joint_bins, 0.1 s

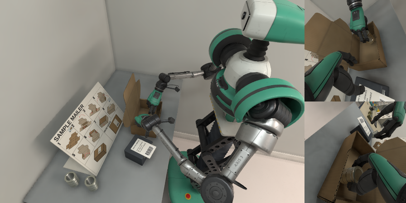R joints -5 34 -14 116 51 -65 -55, 383 -164 70, 24 -8 -97, 30 95 -1, 43, tips 16 18 124, 24 75 125, 7 76 125, -10 43 56, -22 42 51. L joints 36 42 -54 109 63 -57 -26, 420 46 138, 12 -2 -99, -28 96 -6, 68, tips 15 -5 124, 24 -88 126, 7 -88 125, -10 -40 66, -21 -39 59. Torso joints 411. Base. Camera 370 601 878, 2 -72 -69, -100 -4 2

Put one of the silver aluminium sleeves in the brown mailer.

128 128 128 128 128 129 128 75 128 128 128 128 128 128 128 128 128 128 128 128 128 128 128 128 128 128 128 128 128 128 180 128 128 128 128 128 128 128 128 128 128 128 128 128 128 128 128 128 128 128
